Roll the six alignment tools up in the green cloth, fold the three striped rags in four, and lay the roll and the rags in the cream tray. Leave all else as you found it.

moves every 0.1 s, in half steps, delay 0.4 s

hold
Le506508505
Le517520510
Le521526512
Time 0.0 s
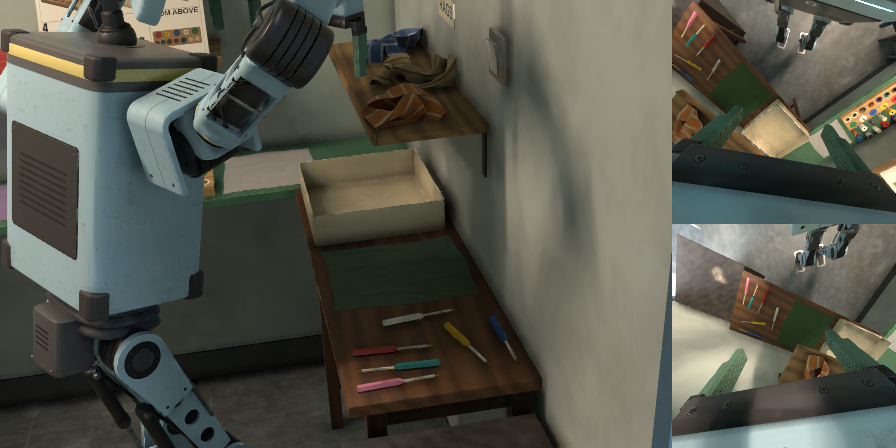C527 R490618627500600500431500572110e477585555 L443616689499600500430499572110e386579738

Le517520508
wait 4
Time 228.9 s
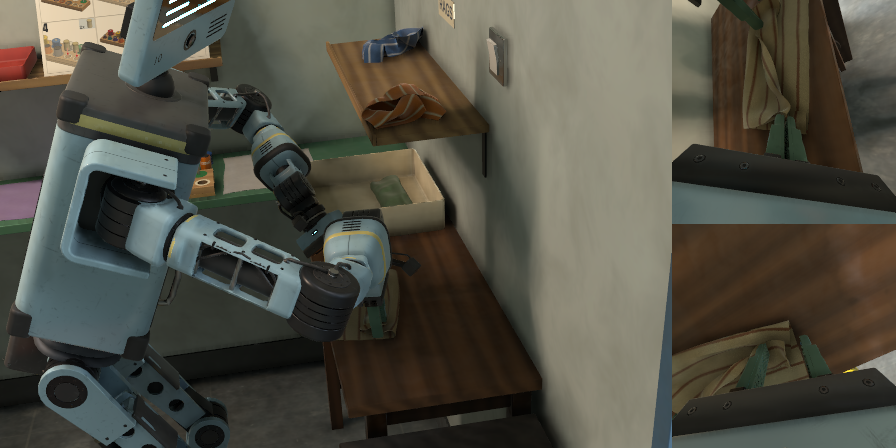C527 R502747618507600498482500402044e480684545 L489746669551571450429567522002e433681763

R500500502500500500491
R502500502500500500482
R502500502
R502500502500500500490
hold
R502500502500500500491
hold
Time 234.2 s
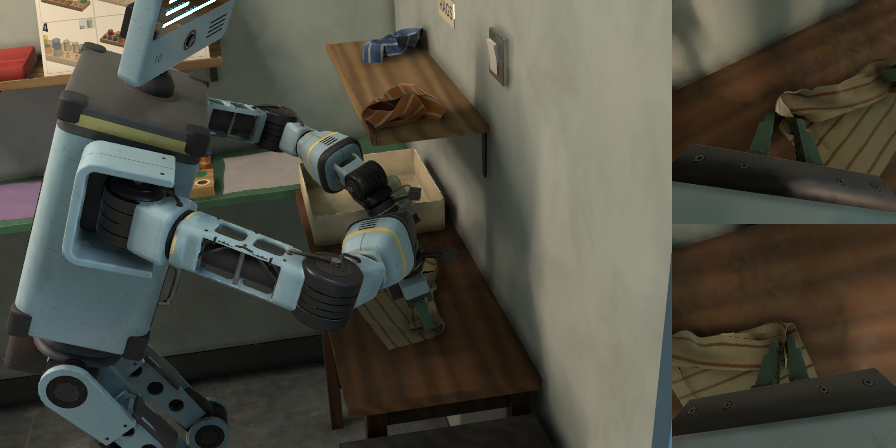C527 R525746617525597503513500401026e482680546 L526745669547581464439500421027e449687746

R500500500
hold
hold
hold
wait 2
R500490500 L500490502500498500500
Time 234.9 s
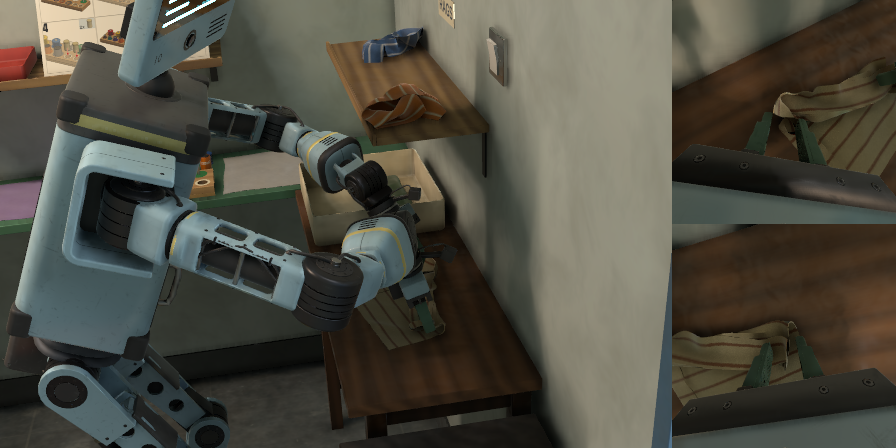C527 R525746617525597503513500401033e482680546 L526745669547581464439500421033e449687746

R500478498 L498480502502496502500
R498466498 L495468506504494504500
R494464495 L491462505504490504500
R492468497e503478490 L487466505504486504500
R488476499 L482476502503486506500
R480482498 L476480499503484508500
R472486495 L466484498505480511500
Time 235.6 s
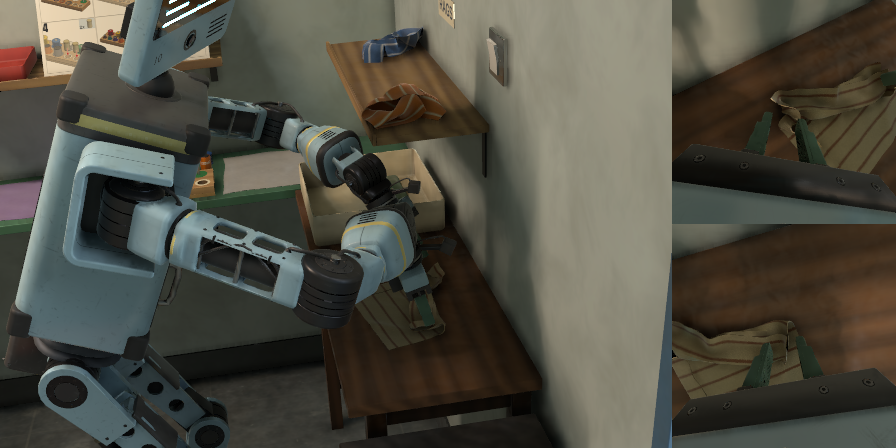C527 R525740617526597503513500401033e482678545 L525740670546582467442500419033e450685746

R462486494500502500500 L456486497505476513500
R452488495500504502500 L446488496504474515500e506494497
R442490493 L436490495504472515500e506494497
R436492493500504502500 L430492494504472515500
R432496492 L428496494504470517500
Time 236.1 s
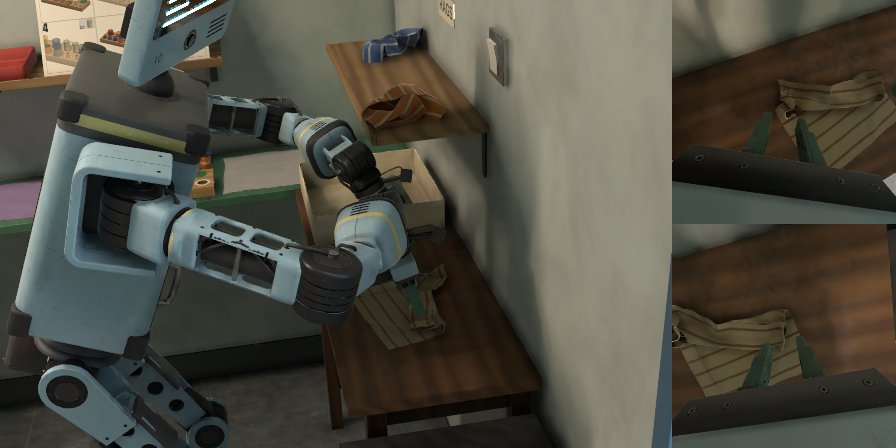C527 R518734616526597503512500401033e482675542 L517733670544587479458499409033e451683747

R434498493502504502500 L428498494504472517500
R446500494 L440500493505476513500
R462500498 L458502495503482510500
R480500498 L478502498
hold
